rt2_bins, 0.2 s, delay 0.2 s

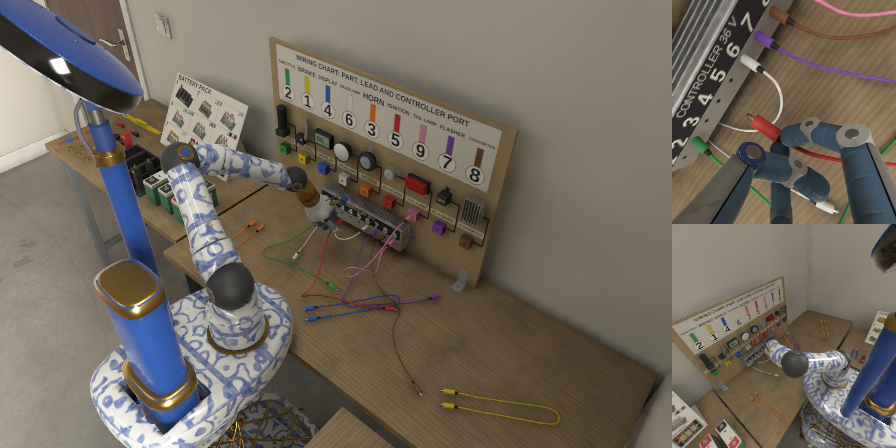R 526 85 110, 43 -23 -87, -90 -11 -42, 14, tips 0 28 101, 9 0 133, -8 0 133. Base. Camera -415 -755 1236, 56 50 -66, 67 -74 1

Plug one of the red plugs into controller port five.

0 143 126 118 128 128 128 255 128 128 128 128 128 128 128 128 128 128 128 128
